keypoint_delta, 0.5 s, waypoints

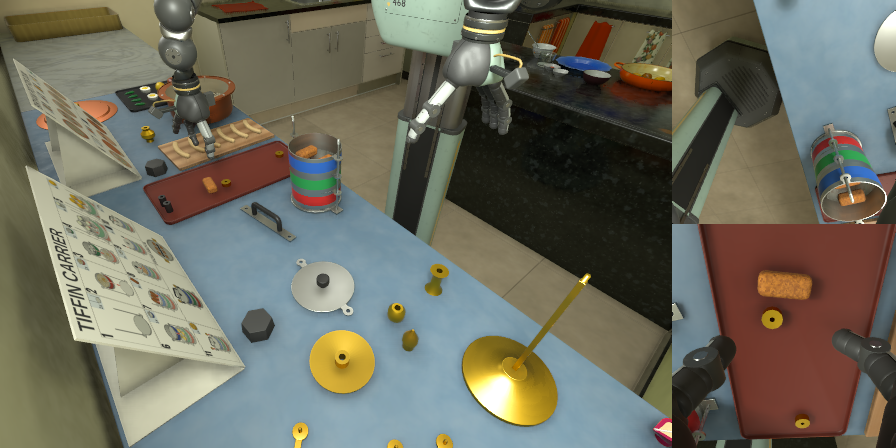R -343 456 810, -2 100 2, -68 -3 73, 64, tips 0 -42 145, 23 102 129, 0 40 146, -23 102 129. L 216 274 560, 0 100 1, -94 0 -34, 126, tips 0 86 139, 23 -84 140, 0 -84 140, -23 -84 140. Base. Camera 1456, 1 67 75, 100 -2 0

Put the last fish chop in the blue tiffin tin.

R487566502491498483511501510t500499500i500500501m500500500r500500500 L500500500t500500499i500499500m500500500r500500500 B500500500
